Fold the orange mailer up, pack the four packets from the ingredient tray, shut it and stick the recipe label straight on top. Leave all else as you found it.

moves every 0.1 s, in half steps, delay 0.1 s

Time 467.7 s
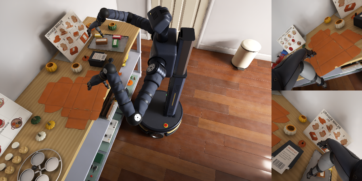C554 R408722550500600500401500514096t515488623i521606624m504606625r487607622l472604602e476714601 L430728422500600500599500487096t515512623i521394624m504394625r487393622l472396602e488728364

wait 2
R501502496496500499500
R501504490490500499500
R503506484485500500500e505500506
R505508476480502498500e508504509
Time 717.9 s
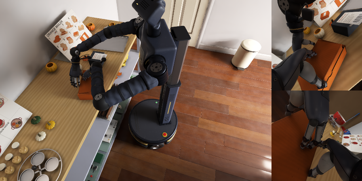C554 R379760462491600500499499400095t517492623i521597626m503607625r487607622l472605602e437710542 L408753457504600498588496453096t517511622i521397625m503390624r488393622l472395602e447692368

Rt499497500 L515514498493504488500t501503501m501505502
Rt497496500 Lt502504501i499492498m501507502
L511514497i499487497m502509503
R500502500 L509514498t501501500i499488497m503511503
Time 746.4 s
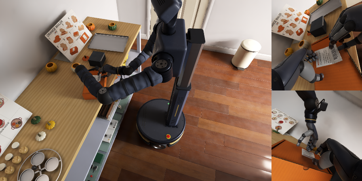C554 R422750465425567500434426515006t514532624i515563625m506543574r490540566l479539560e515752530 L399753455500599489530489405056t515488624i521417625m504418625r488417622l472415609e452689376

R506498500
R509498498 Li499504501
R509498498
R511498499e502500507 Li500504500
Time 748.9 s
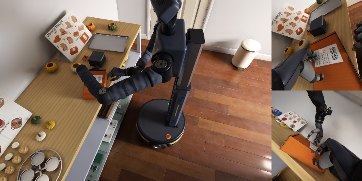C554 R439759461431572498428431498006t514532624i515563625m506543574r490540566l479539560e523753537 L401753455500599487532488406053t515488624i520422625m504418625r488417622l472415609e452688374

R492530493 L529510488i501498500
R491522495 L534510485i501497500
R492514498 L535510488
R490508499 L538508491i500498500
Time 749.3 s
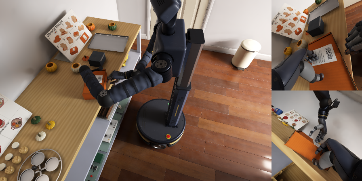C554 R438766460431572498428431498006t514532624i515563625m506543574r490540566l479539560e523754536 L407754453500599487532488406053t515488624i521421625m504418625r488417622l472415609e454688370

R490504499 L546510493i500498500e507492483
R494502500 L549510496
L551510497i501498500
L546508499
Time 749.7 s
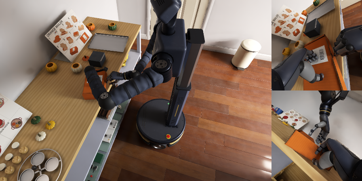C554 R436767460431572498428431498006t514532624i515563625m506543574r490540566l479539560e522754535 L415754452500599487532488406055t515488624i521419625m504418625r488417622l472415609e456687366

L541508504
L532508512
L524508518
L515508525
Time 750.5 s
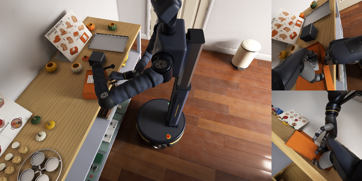C554 R436767460431572498428431498006t514532624i515563625m506543574r490540566l479539560e522754535 L425754459501599486532487406052t515488624i521421625m504420625r488417622l472415609e455688368

L477506520i501494500m500497500
L467506513i500493500m500496500
R498502499 L461506505i500493500m499497500e489494522
L454506501
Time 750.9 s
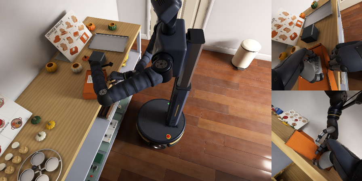C554 R436767460431572498428431498006t514532624i515563625m506543574r490540566l479539560e522754535 L421754463501599487531487406054t515488624i522420625m505418625r488417622l472415609e453688373

L448506499
L449508497
L452508494
L459508490i499497501
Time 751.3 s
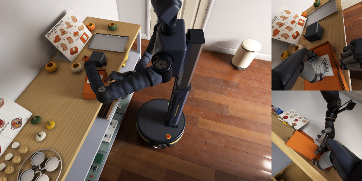C554 R436767460431572498428431498006t514532624i515563625m506543574r490540566l479539560e522754535 L411754464501599487531487406056t515488624i522417625m504417625r488417622l472415609e451688377

L467508486i499499501
L473508477m499500501
L481508471i498501500m500501500
L491510466i498503500
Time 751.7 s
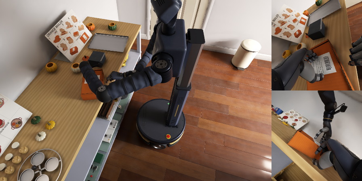C554 R436767460431572498428431498006t514532624i515563625m506543574r490540566l479539560e522754535 L404753462501599487531488406058t515488624i522414626m504417626r488417622l472415609e450689379

L496508463i498504500m500501500
L502502465i499506500
L503492470i500507500
L505480470
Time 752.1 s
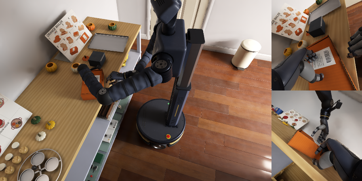C554 R436767460431572498428431498006t514532624i515563625m506543574r490540566l479539560e522754535 L403753455501599487532487406057t515488624i520415626m504418626r488417622l472415609e452689374

L507470469i501501500e511476470
L510466459i501499500
L511466451
L513466441
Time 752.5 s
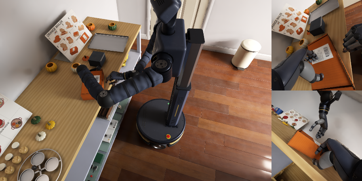C554 R436767460431572498428431498006t514532624i515563625m506543574r490540566l479539560e522754535 L405748448501599486532486406055t515488624i521419626m504418626r488417622l472415609e455685367

L512466439
L508480461
L503494489
hold
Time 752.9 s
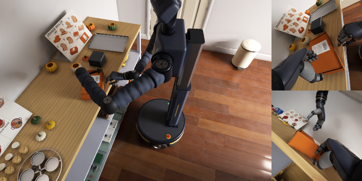C554 R436767460431572498428431498006t514532624i515563625m506543574r490540566l479539560e522754535 L407741436501599486532487406055t515488624i521419626m504418626r488417622l472415609e461682358

hold
L500500500
hold
R502498501 L501498498
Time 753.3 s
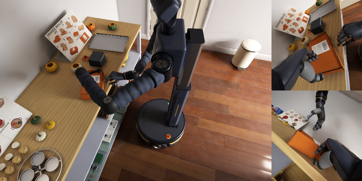C554 R436767460431572498428431498006t514532624i515563625m506543574r490540566l479539560e522754535 L407741436501599486532486406055t515488624i521419626m504418626r488417622l472415609e460682358

R504498501
hold
hold
R512492510500494500500 L488508538500496500500
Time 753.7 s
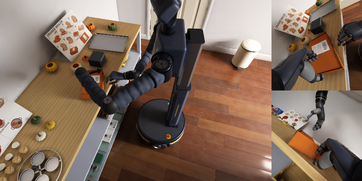C554 R436767460431572498428431498006t514532624i515563625m506543574r490540566l479539560e523754535 L407741436501599486532486406055t515488624i521419626m504418626r488417622l472415609e461682358

R521484519500490500500 L477516577500492500500e460504565
R520478529500492500500 L476520587500492500500e460504571
R516474536500494500500 L477520577499494502500
R513466539 L483520557499496502500
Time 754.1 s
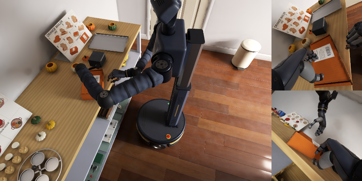C554 R439764464431572494428431494006t515532624i515563625m506543574r490540566l479539560e524752542 L403744449502599486536486408055t515488624i521419626m504418626r488417622l472415609e454683368

R511460545e504482549 L485520543
R511456553e504476556 L486524533
R508454563e507472559 L490526526
R499452573499500496500e502464563 L492524519
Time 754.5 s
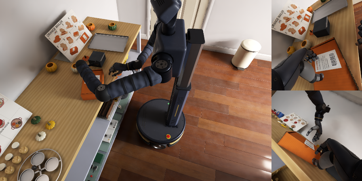C554 R442755474431572493428431493006t515532624i515563625m506543574r490540566l479539560e526748553 L399749459502599486537486408055t515488624i521419626m504418626r488417622l472415609e450686379

R488450580500500492500e494454569 L495522509
R480448586502500488500e485440577 L499518504
R476450587502500486500e484430575 L499514502
R483468556501500490500 L499512502
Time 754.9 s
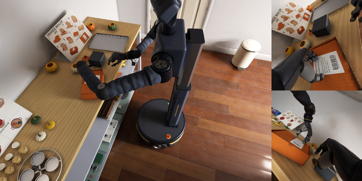C554 R440744492435576494424435493006t515532624i515563625m506543574r490540566l479539560e525738569 L398753462501599486537486408054t515488624i521419626m504418626r488417622l472415609e449688382

R492490519 L498512501i500497500
L498506499m500499500
L499498496i500494500
R498500499 L501484490i500494500m500498500
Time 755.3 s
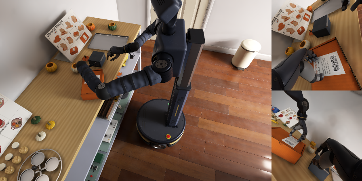C554 R438740499439579494421439492006t515532624i515563625m506543574r490540566l479539560e524731575 L398754463501599486537487408053t515488624i521422625m504419625r488417622l472415609e449689383

L503470482i500496500
L510458466i500501500
L514456448m500501500
L515456436m500501500e523472438
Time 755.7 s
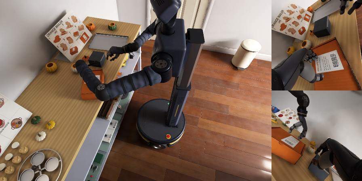C554 R438740499439579494421439492006t515532624i515563625m506543574r490540566l479539560e524732575 L399748459501599486537486408056t515488624i521416625m504417625r488417622l472415609e450686378

L517458428e525474439
L519462424e532480435
L522464421e540482430
L526466414e547484428
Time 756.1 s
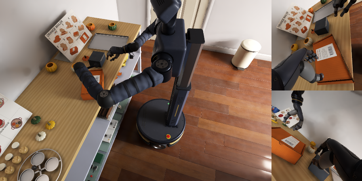C554 R438740499439579494421439492006t515532624i515563625m506543574r490540566l479539560e524731575 L403739443501599486537486408055t515488624i521418625m504418625r488417622l472415609e456680364

L530468407e553484428
L532468399
L531472403
L520484441
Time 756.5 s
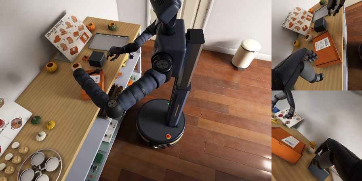C554 R438740499439579494421439492006t515532624i515563625m506543574r490540566l479539560e523732575 L409731422501599486537487408055t515488624i521418625m504418625r488417622l472415609e469677347

L506496481
hold
hold
hold
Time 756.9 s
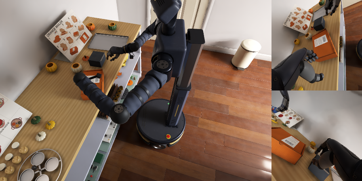C554 R438740499439579494421439492006t515532624i515563625m506543574r490540566l479539560e523732575 L412729414501599486537486408055t515488624i521418625m504418625r488417622l472415609e474677343

hold
hold
hold
hold
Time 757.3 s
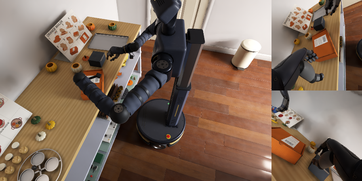C554 R438740499439579494421439492006t515532624i515563625m506543574r490540566l479539560e523732575 L412729414501599486537486408055t515488624i521418625m504418625r488417622l472415609e474677343

hold
hold
hold
hold
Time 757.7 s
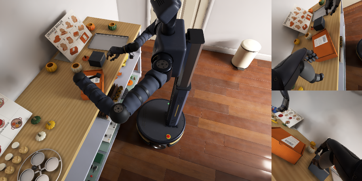C554 R438740499439579494421439492006t515532624i515563625m506543574r490540566l479539560e523732575 L412729415501599486537486408055t515488624i521418625m504418625r488417622l472415609e474677343

hold
hold
hold
hold
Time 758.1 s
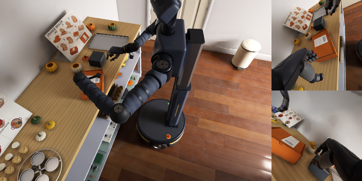C554 R438740499439579494421439492006t515532624i515563625m506543574r490540566l479539560e523732575 L412729415501599486537486408055t515488624i521418625m504418625r488417622l472415609e474677343

hold
hold
hold
hold
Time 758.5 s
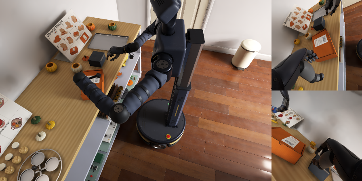C554 R438740499439579494421439492006t515532624i515563625m506543574r490540566l479539560e523732575 L412729415501599486537486408055t515488624i521418625m504418625r488417622l472415609e474677343

done
